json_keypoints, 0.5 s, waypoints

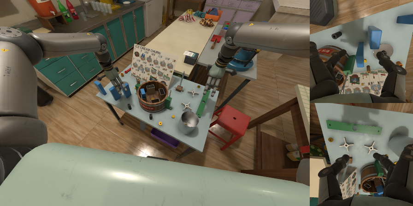R 654 -269 244, 1 0 -100, -98 19 -1, 60, tips 0 -40 145, 23 101 131, 0 38 146, -23 101 131. L 614 367 176, -3 -4 -100, 65 76 -5, 77, tips 0 48 145, 23 -102 130, 0 -46 147, -23 -102 129. Base. Camera 127 11 735, 55 8 -83, 14 -99 0
{"right": {"points": [653.7, -268.8, 364.1, 693.9, -276.1, 244.4, 615.0, -261.2, 243.9], "thumb": [0.0, -40.3, 144.6], "index": [23.0, 100.7, 131.0], "middle": [0.0, 37.7, 146.3], "ring": [-23.0, 101.0, 130.6]}, "left": {"points": [618.0, 371.6, 296.1, 645.8, 404.2, 174.0, 583.2, 330.6, 178.4], "thumb": [0.0, 48.5, 144.9], "index": [23.0, -101.9, 129.6], "middle": [0.0, -45.9, 146.7], "ring": [-23.0, -102.3, 129.4]}, "base": [0.0, 0.0, 0.000]}

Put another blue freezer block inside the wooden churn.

{"right": {"points": [654.0, -268.8, 363.8, 694.2, -276.1, 244.1, 615.2, -261.2, 243.6], "thumb": [0.0, -40.9, 144.8], "index": [23.0, 102.4, 128.9], "middle": [0.0, 38.8, 146.5], "ring": [-23.0, 103.5, 128.3]}, "left": {"points": [620.3, 420.1, 293.2, 645.6, 455.1, 171.3, 587.9, 378.0, 175.3], "thumb": [0.0, 47.4, 144.9], "index": [23.0, -102.2, 129.3], "middle": [0.0, -46.3, 146.7], "ring": [-23.0, -102.3, 129.3]}}
